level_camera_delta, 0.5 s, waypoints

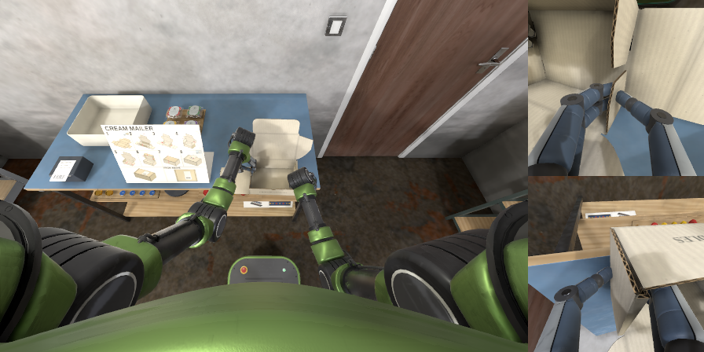R 159 870 418, -21 92 35, -98 -18 -10, 4, tips 0 -12 144, 12 10 146, -12 9 145. L -67 835 482, 35 94 -1, -94 35 1, 0, tips 0 7 144, 12 -7 146, -12 -7 146. Base. Head 0 62. Camera 1696, 0 88 47, 100 0 0

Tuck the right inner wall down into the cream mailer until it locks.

R500501500500500500496t500518492i500487494m500481490 L500509497500500500500t500480488i500518491m500518491 B500500500
